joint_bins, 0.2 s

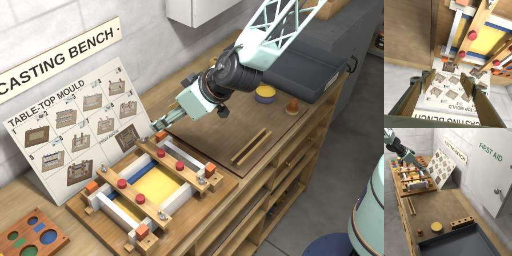R joints -40 23 127 -106 22 133, 689 394 227, 65 8 -75, -12 99 0, 85. Torso joints 131. Camera 85 977 996, 47 -54 -70, -76 -65 0

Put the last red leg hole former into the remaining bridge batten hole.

135 124 122 176 116 74 131 128
